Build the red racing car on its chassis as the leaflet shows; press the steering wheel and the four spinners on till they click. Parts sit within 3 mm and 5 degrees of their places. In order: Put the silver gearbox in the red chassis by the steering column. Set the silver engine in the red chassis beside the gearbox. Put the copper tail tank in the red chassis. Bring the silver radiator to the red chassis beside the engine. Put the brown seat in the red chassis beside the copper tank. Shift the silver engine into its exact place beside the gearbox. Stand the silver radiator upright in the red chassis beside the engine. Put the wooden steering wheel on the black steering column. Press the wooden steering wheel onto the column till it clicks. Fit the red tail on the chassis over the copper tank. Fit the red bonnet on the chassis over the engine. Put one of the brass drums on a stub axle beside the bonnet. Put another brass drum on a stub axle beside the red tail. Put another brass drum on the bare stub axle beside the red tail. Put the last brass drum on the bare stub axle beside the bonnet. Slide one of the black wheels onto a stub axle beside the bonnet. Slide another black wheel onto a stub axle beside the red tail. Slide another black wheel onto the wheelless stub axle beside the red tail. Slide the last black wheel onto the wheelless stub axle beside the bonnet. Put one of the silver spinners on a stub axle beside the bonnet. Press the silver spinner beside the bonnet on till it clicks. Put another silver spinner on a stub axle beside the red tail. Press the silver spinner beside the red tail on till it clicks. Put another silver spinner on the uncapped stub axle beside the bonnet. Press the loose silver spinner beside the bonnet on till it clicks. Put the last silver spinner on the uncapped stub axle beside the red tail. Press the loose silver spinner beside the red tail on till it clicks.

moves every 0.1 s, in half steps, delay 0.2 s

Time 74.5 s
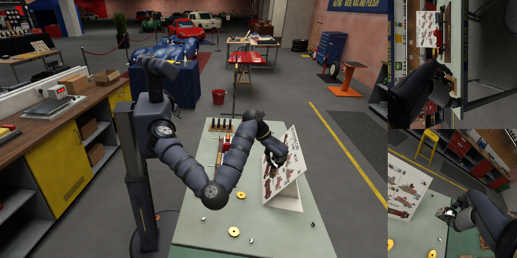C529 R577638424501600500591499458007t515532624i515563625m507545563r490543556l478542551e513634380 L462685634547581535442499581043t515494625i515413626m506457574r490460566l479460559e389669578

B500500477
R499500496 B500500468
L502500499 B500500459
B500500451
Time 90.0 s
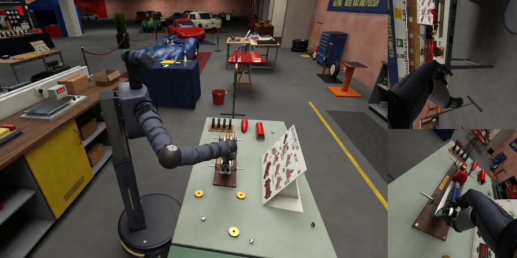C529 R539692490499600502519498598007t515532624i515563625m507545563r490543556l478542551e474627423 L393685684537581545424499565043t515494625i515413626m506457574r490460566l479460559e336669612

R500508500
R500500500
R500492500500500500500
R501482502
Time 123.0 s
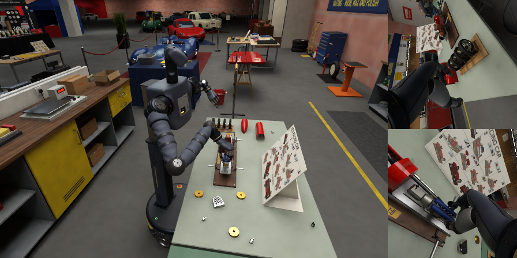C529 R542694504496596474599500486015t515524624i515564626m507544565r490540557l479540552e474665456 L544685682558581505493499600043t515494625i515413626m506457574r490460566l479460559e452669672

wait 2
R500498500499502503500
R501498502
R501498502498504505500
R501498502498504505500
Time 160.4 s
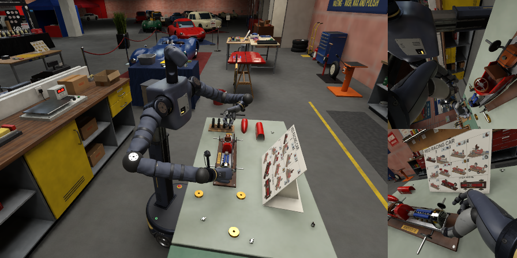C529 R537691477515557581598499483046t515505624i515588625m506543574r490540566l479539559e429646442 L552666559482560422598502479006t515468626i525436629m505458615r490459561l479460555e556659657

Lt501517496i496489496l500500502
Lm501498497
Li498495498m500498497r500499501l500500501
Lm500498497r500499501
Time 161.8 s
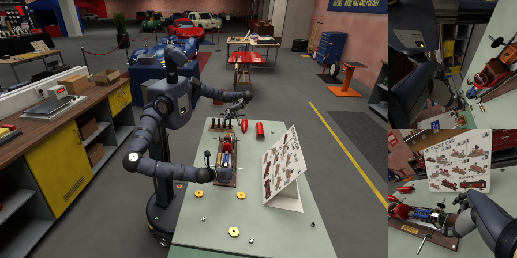C529 R537691477515557581598499483046t515505624i515588625m506543574r490540566l479539559e429646442 L556662558494563423600500493056t515502625i515405626m506456574r490460566l479461559e557657658

L551476499510446503500t500499500i500502500m500501500
L548484504508444506500m500501500
L545488507509444507500m500500501
L542492510508446510500
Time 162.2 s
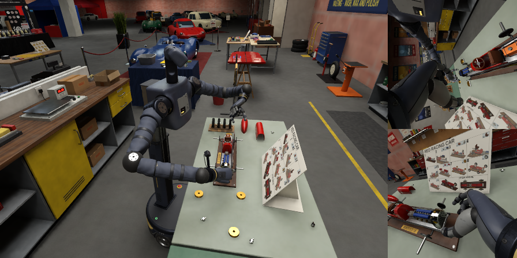C529 R537691477515557581598499483046t515505624i515588625m506543574r490540566l479539559e429646442 L569656557523570432594501533044t516494625i515413626m506457574r490460566l479461559e558650663

L539498514505446513500
L536504519504446516500
L533508522504448516500
L530510525504448518500
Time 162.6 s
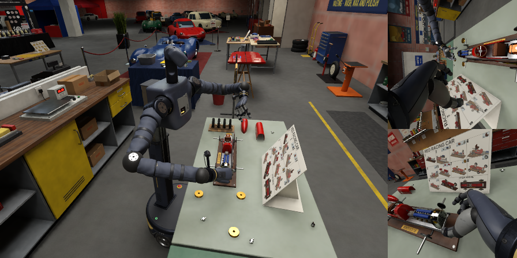C529 R537691477515557581598499483046t515505624i515588625m506543574r490540566l479539559e429646442 L579655560541576451572505569046t516495625i515412626m506457575r490460566l479461559e556645668

L529512528502446518500
L529516532502446518500
L525518535500448517500
L524522538500448517500
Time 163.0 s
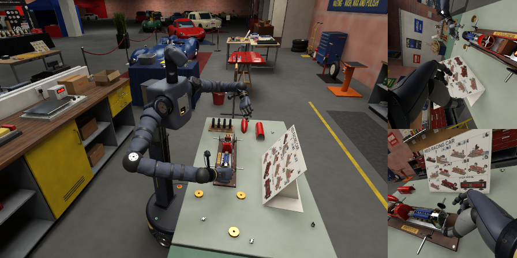C529 R537691477515557581598499483046t515505624i515588625m506543574r490540566l479539559e429646442 L586658567547584471538511592046t516495625i515412626m506457575r490460566l479461559e553641674

L523524541500446519500
L523528545499446520500
L520530550498446518500
L518534557499446515500
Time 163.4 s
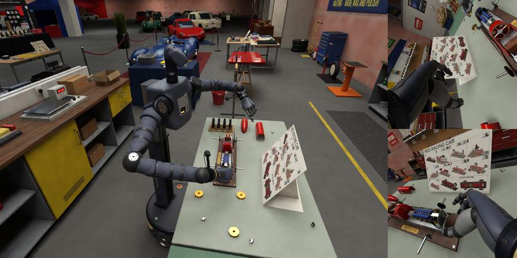C529 R537691477515557581598498483046t515505624i515588625m506543574r490540566l479539559e429646442 L592664577542590489496513599046t516495625i515412626m506457575r490460566l479461559e549639679

L518536562501446515500
L515540567501446515500
L515542571502446512500
L513544578503444509500
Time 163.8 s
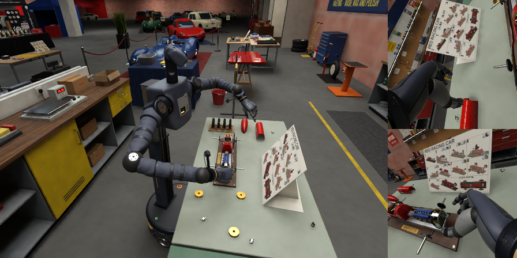C529 R537691477515557581598498483046t515505624i515588625m506543574r490540566l479539559e429646442 L595672590532595504455511589046t516495625i515412626m506457575r490460566l479461559e544635684

L510546588505444509500
L507550595507444508500
L504550600508446506500
L503550603510448503500
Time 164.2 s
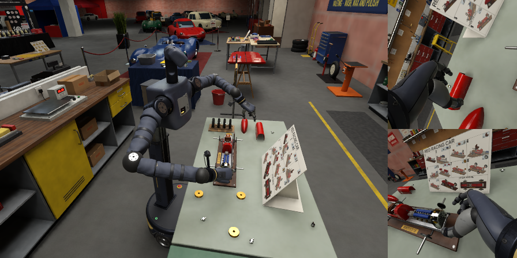C529 R537691477515557581598499483046t515505624i515588625m506543574r490540566l479539559e429646442 L598682609520596518422504562046t516495625i515412626m506457575r490460566l479461559e538629689

L500548600511452500500
L498544584510464499500
L499538562508476499500
L499522532504486499500
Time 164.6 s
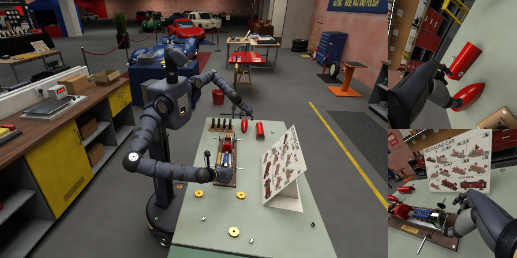C529 R537691477515557581598498483046t515505624i515588625m506543574r490540566l479539559e429646442 L597694634509595531404500527046t516495625i515412626m506457575r490460566l479461559e533621693

L501506508502496499500
L500500500
hold
L500504500
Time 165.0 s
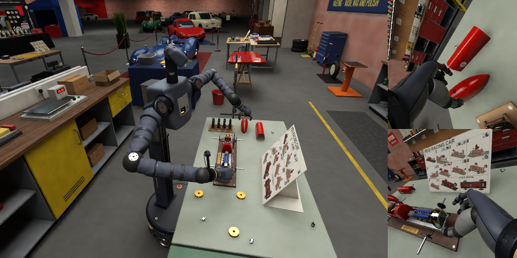C529 R537691477515557581598499483046t515505624i515588625m506543574r490540566l479539559e429646442 L597697638507594533402500521046t516495625i515412626m506457575r490460566l479461559e533620693

L501522510
L502540518500502500500
L503544520
L504542516
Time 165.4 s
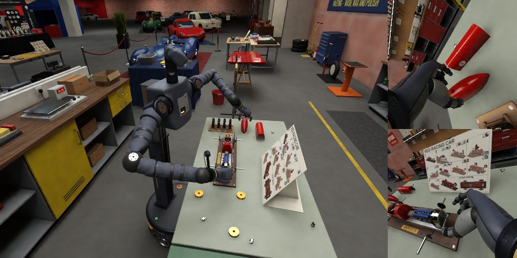C529 R537691477515557581598498483046t515505624i515588625m506543574r490540566l479539559e429646442 L598700639507594534402500521046t516495625i515412626m506457575r490460566l479461559e533621693

L502534512
L501526508
L499512504
L501504502
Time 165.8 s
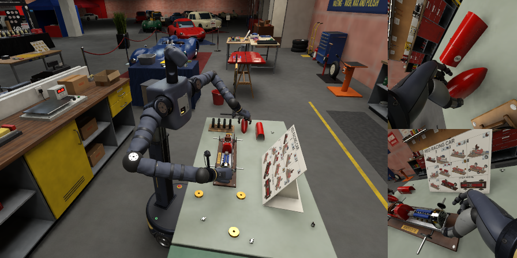C529 R537691477515557581598499483046t515505624i515588625m506543574r490540566l479539559e429646442 L598708643507594533403500522046t516495625i515412626m506457575r490460566l479461559e533623693

L500500500
hold
Lt500497500i500504500
Lt500496500
Li500504500
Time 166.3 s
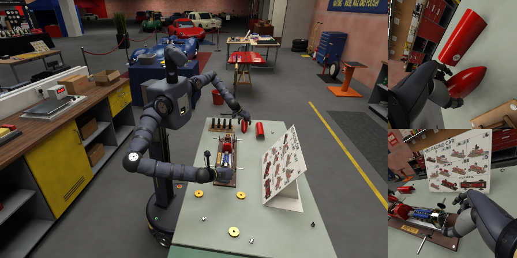C529 R537691477515557581598499483046t515505624i515588625m506543574r490540566l479539559e429646442 L598710643507594533402500522045t516495625i515412626m506457575r490460566l479461559e533624693

Lt500497500i500504500
Lt500497500i500504500
Lt499497500i499505500
Lt499497500i499505500
Lt500497500i500505500
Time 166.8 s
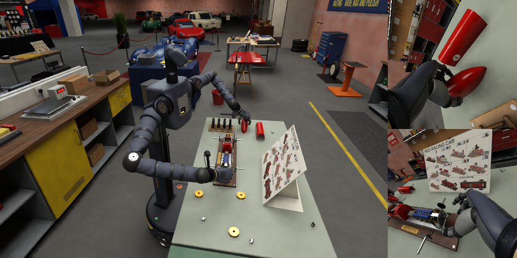C529 R537691477515557581598499483046t515505624i515588625m506543574r490540566l479539559e429646442 L598710643507594533402500522037t516490625i515419626m506457575r490460566l479461559e533624693

Lt500497500i500505500
Lt500496500i500506500
Lt500496500i500501500
Lt501495499i501506499m500500499
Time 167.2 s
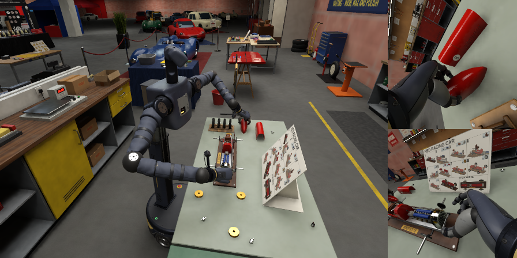C529 R537691477515557581598499483046t515505624i515588625m506543574r490540566l479539559e429646442 L598710643507594533402500522032t515487625i515423626m506457575r490460566l479461559e533624693

Lt501488499i502513498m500500497r500500497l500500498
Lt501483497i502519496
Lm500500497l501500497
Lt501481497i502519496m500500497r500500497
Lm500500497l501499498
Lm500500497r500500497l500500498
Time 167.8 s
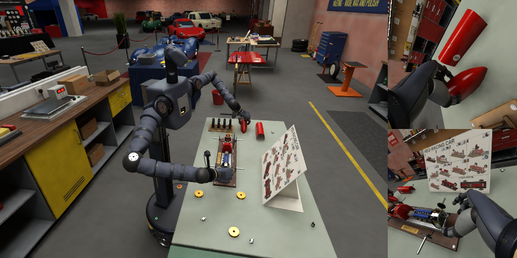C529 R537691477515557581598499483046t515505624i515588625m506543574r490540566l479539559e429646442 L598710643507594533402500522029t515485624i515426625m506456571r490460563l479461557e533624693

Lm500500497r500500497l500500498
L500496500
L499482498m500500497r500499497l500499498
L499464492501504502500
L496454470501514508500i502518496m500500497l500499498
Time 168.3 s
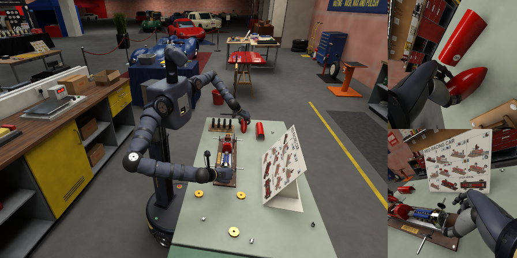C529 R537691477515557581598499483046t515505624i515588625m506543574r490540566l479539559e429646442 L598709643507594533402500522029t515485624i515426625m506456567r491460559l479460554e533624693

L491452439501524515500
L492456412502532516500m500499498r499499499l500499499
L496460393500540517500
L497460386499544515500e543568461
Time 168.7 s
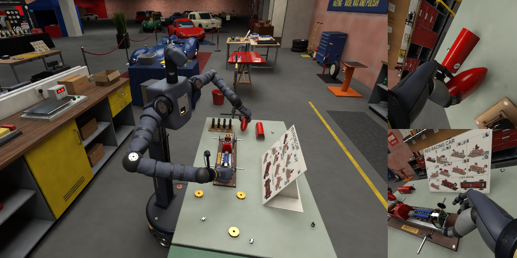C529 R537691477515557581598498483046t515505624i515588625m506543574r490540566l479539559e429646442 L597699633505594533407492535029t515485624i515426625m506456564r491459557l479459552e533622693

L497458386500546511500r500499499
L496452389499548509500
L495446391499548509500
L494436396498550507500
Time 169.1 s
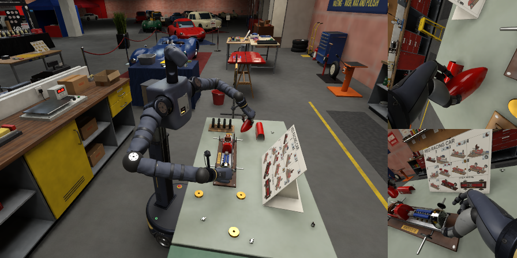C529 R537691477515557580598499483046t515505624i515588625m506543574r490540566l479539559e429646442 L596690608506595531425484564030t515485624i515426625m506455563r490458556l478458551e542637685

L493430403496550508500
L488422413494552508500
L484412421493552509500
L481404435487550511500
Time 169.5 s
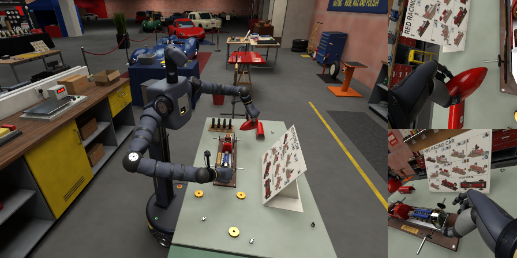C529 R537691477515557580598499483046t515505624i515588625m506543574r490540566l479539559e429646442 L595675586512596526456481588030t515485624i515426625m506455563r490457556l478458551e555645669

L476398451482550515500
L471394472479548518500
L466392489473544520500
L463396503469540520500
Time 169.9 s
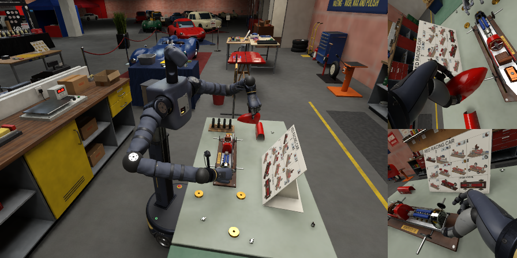C529 R537691477515557581598499483046t515505624i515588625m506543574r490540566l479539559e429646442 L590654572510599511495489599030t515485624i515426625m506455563r490457556l478458551e564643656

L460406512466540518500
L459426517469542513500
L459448517469542507500
L458478513472544499500
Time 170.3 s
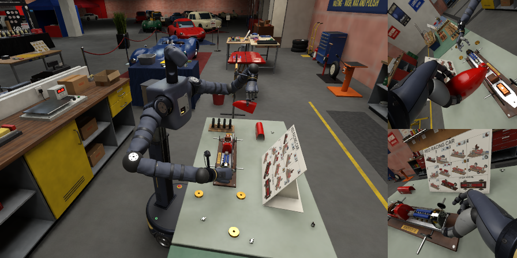C529 R537691477515557581598498483046t515505624i515588625m506543574r490540566l479539559e429646442 L581632571497599486527514595030t515485624i515426625m506455563r490457556l478458551e567639653

L460508506478548491500
L461534499482548485500
L464552496487548481500
L464566496493550479500
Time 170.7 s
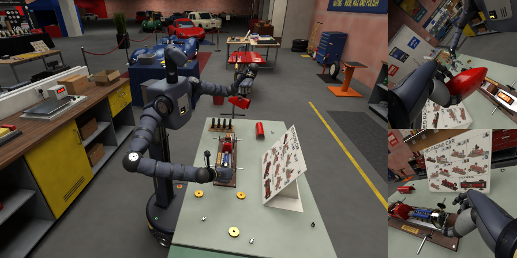C529 R537691477515557581598499483046t515505624i515588625m506543574r490540566l479539559e429646442 L572629573493595469559529575030t515485624i515426625m506455563r490457556l478458551e566644652

L467574497494550479500e489532493
L470578500494550479500e489516510
L470580506496550478500e490502520
L472584512496550478500e490500520
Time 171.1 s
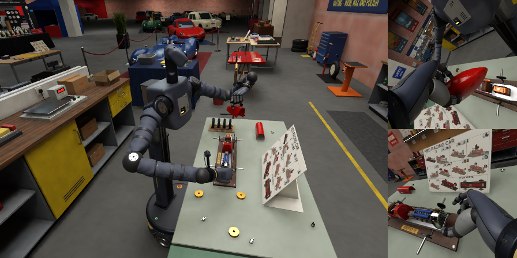C529 R537691477515557581598499483046t515505624i515588625m506543574r490540566l479539559e429646442 L564644572495594465587521545030t515485624i515426625m506455563r490457556l478458551e563652650

L474586518497552480500e491496522
L477584525500552483500e494490524
L480580528501548485500e492494520
L487574524500536489500e491498516
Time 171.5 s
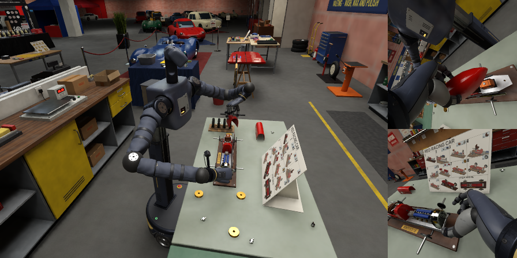C529 R537691477515557581598499483046t515505624i515588625m506543574r490540566l479539559e429646442 L558663575496593464599507507030t515485624i515426625m506455563r490457556l478458551e561652655

L492562518501524496500e493494515
L498534511501512497500e498492511
hold
L500498500500500500500
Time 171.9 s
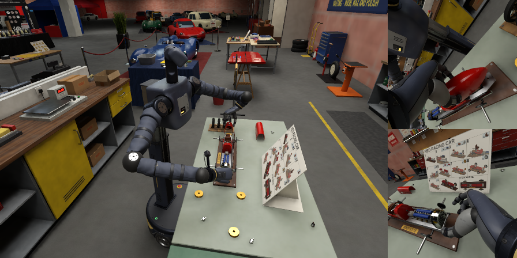C529 R537691477515557581598498483046t515505624i515588625m506543574r490540566l479539559e429646442 L555678580494594466599501483030t515485624i515426625m506455563r490457556l478458551e559651659

hold
L500502500
L499512503
L496524506
L496528506
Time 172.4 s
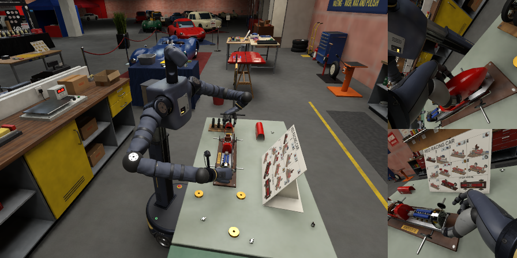C529 R537691477515557581598499483046t515505624i515588625m506543574r490540566l479539559e429646442 L556678580494594466598500482030t515485624i515426625m506455563r490457556l478458551e559651659

L497528503501502502500
L499526503
L498526501500500500500
L499522498
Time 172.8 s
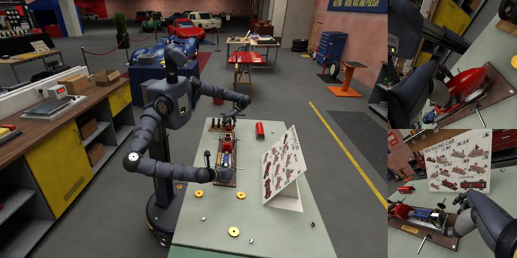C529 R537691477515557581598498483046t515505624i515588625m506543574r490540566l479539559e429646442 L555684581493594466598501482030t515485624i515426625m506455563r490457556l478458551e558652661

L498518494
L497514492
L500514494
L501512496
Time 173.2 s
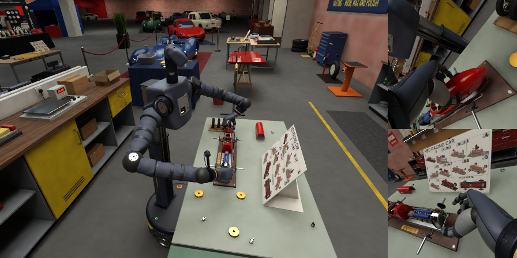C529 R537691477515557581598499483046t515505624i515588625m506543574r490540566l479539559e429646442 L555689580493594466598501482030t515485624i515426625m506455563r490457556l478458551e557654661

L499510498
L500510500
L500510500
L500510500t502481497l500500499
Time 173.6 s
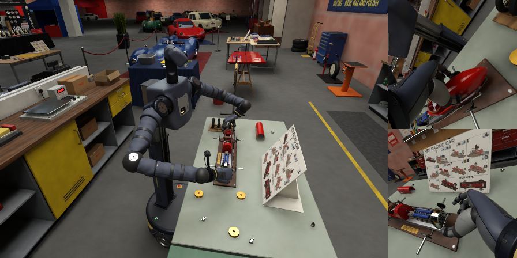C529 R537691477515557581598499483046t515505624i515588625m506543574r490540566l479539559e429646442 L555692579493594466598501482030t515485624i515426625m506455563r490457556l478458551e556656660

L498508501
L498504501
hold
L499502498
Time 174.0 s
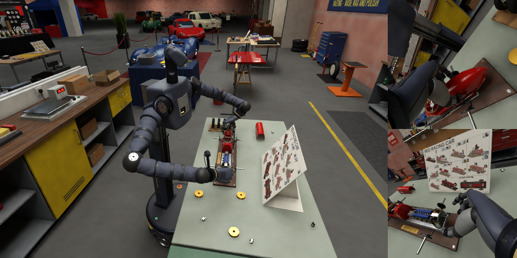C529 R537691477515557581598499483046t515505624i515588625m506543574r490540566l479539559e429646442 L555694579493594466598501482030t515486624i515426625m506455563r490457556l478458551e556656660

hold
Lt502486498i501514497
Lt500495500i500505500
Lt500501500i500499500
Lt500502500i500498500
Lt500503500i500497500
Lt500504500i500496500
Lt500507500i500491500m500501505r500500503l500501503
Lt500504500m500502507r500501504
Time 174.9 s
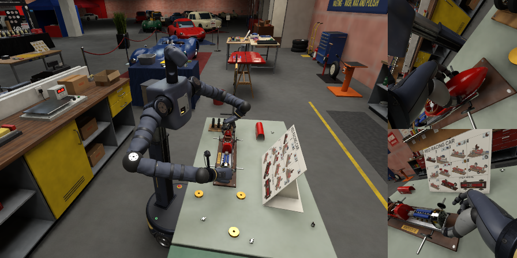C529 R537691477515557581598499483046t515505624i515588625m506543574r490540566l479539559e429646442 L555694579493594466598501482034t515488624i515423626m506455563r490457556l478458551e556656660

Lt500502500m500502508r500502507l501502506
Lm500500506r500501504l501501503
L503498501m500499504r500500504
L501490504r500500502l500500502
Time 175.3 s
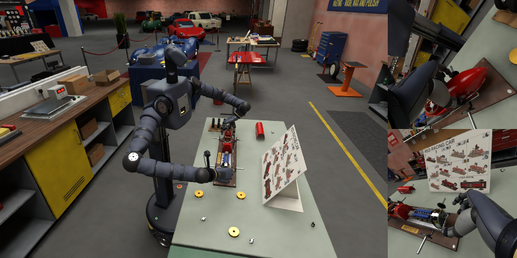C529 R537691477515557581598498483046t515505624i515588625m506543574r490540566l479539559e429646442 L554694579493594466598501482040t515491625i515415626m506457570r490459560l478460554e556656660

L501482508t500502500r500500502
L501474510t500501500m500500501r500500502
L502464512r500500502l500500502
L504450518t500499500
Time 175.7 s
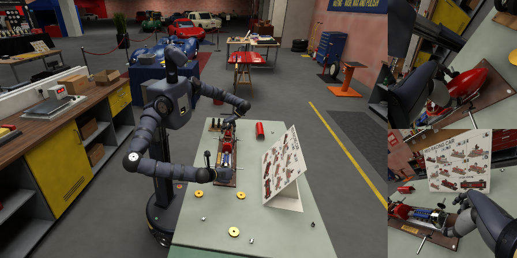C529 R537691477515557581598499483046t515505624i515588625m506543574r490540566l479539559e429646442 L555692580493594466598501482041t515492625i515415626m506456573r490459564l478461557e556655660

L504442522r500501501
L501462515l501500501
hold
hold
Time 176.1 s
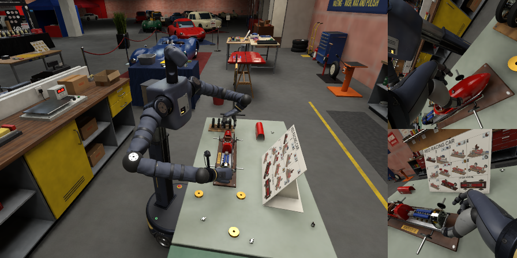C529 R537691477515557581598499483046t515505624i515588625m506543574r490540566l479539559e429646442 L555682584493594466598501482041t515492625i515415626m506457574r490459566l478461559e557651663

hold
L500500500
L500498500502498499500t500504500i500496500
L498488501504488499500
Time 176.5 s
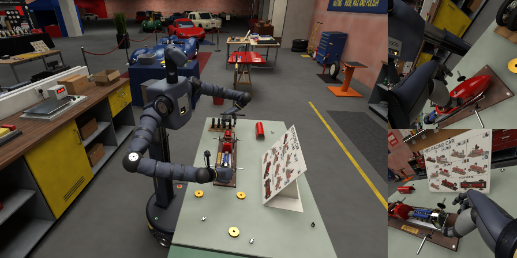C529 R537691477515557581598499483046t515505624i515588625m506543574r490540566l479539559e429646442 L555680584493594466598501482041t515492625i515415626m506457574r490460566l479461560e557650663

L497476499508474497500
L495466498512462498500e499474520
L491462499515454499500
L491464499515448501500
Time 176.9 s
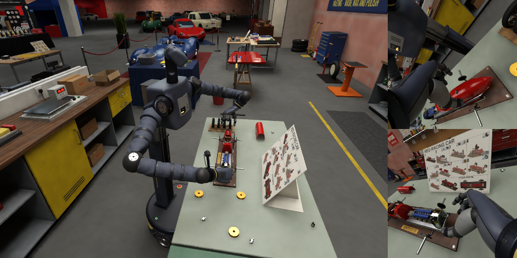C529 R537691477515557581598499483046t515505624i515588625m506543574r490540566l479539559e429646442 L555678584497595469600500492046t515495625i515411626m506457574r490460566l479461560e557649665

L492468496513446502500
L496472495510446505500
L500478494509446507500
L507486491509446507500
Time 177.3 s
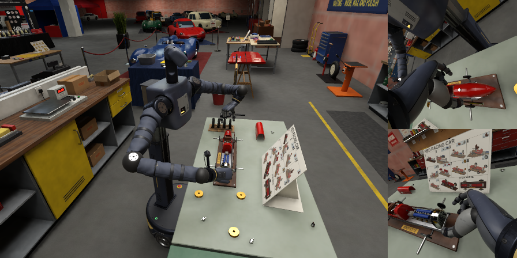C529 R537691477515557581598498483046t515505624i515588625m506543574r490540566l479539559e429646442 L554670584507598481595499530046t515495625i515411626m506457574r490460566l479461560e556643669

L513492489507446508500
L519496489505446507500
L526502489505446507500
L535508490505446509500
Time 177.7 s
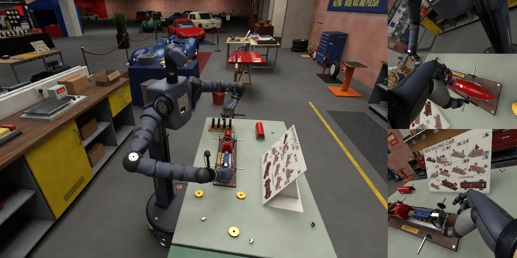C529 R537691477515557581598499483046t515505624i515588625m506543574r490540566l479539559e429646442 L555667582507599491575500566046t515495625i515411626m506457574r490460566l479461560e554640673

L542514491505446507500
L549518493502446506500
L554522496502444506500
L559528500502444506500
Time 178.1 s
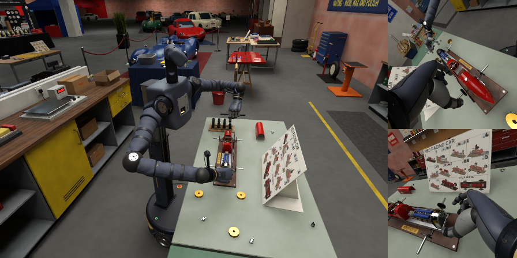C529 R537691477515557581598499483046t515505624i515588625m506543574r490540566l479539559e429646442 L563668580504600498542501591046t515495625i515411626m506457574r490460566l479461560e552639675

L563532505504446505500
L566534512504446505500e494494508
L568536518503446503500
L569538526503446503500
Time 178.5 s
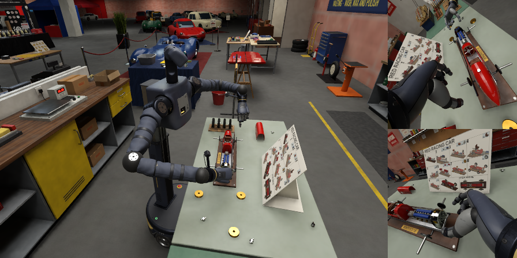C529 R537691477515557581598498483046t515505624i515588625m506543574r490540566l479539559e429646442 L576674581499600501500499600046t515495625i515411626m506457574r490460566l479461560e550639677

L569540533503444503500
L569538539504444501500
L569536545504446501500
L568532552504446499500
